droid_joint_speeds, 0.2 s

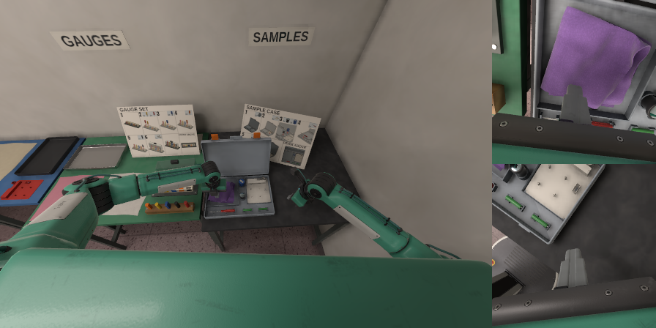R joints 13 43 -41 117 41 -75 -2, 462 -189 131, 23 27 -94, 77 -64 0, 0. L joints 49 34 -86 91 55 -73 66, 513 159 41, -1 0 -100, 8 -100 0, 0. Torso joints 815. Base. Camera 129 1 818, 60 1 -80, 2 -100 0

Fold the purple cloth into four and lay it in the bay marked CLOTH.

[0.00, 0.00, 0.00, 0.00, 0.00, 0.00, 0.00, 1.00, -0.09, -0.04, -0.01, -0.14, -0.06, 0.12, -0.06, 1.00, 0.000, 0.000, 0.000, 0.00]
